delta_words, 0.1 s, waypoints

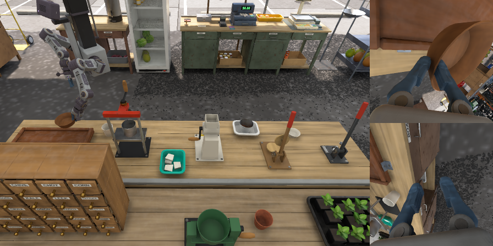R -942 1015 1531, 9 95 -29, -25 31 92, 26. L -788 1055 1151, -53 85 -4, -85 -53 -6, 4. Base. Camera 1247, 1 69 73, 100 -1 0

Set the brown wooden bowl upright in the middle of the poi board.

R right 0 tipaway 0 L left 88 down 49 near 46 tipnear 1 ccw 12 close 3 B499500500
